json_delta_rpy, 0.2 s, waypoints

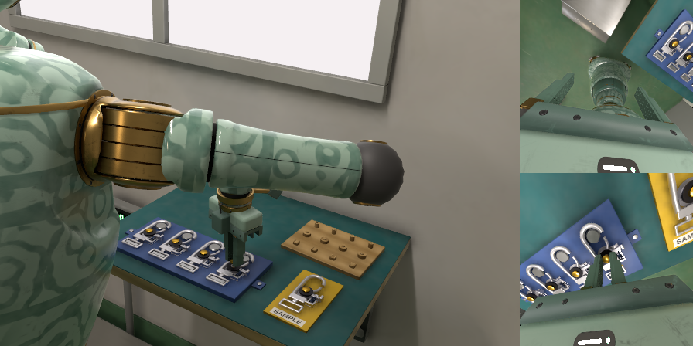R 349 -302 44, 2 -2 -100, -61 -79 0, 14. L 318 99 199, 0 0 -100, 1 -100 0, 110. Camera -477 -493 629, 89 16 -42, 21 -98 6

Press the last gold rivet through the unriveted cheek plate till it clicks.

{"right": {"position": {"x": -0.3, "y": 0.4, "z": -3.7}, "rotation": {"roll": 0.0, "pitch": -0.1, "yaw": 0.0}, "grip": 0.06}, "left": {"position": {"x": 0.3, "y": 0.1, "z": 0.0}}}
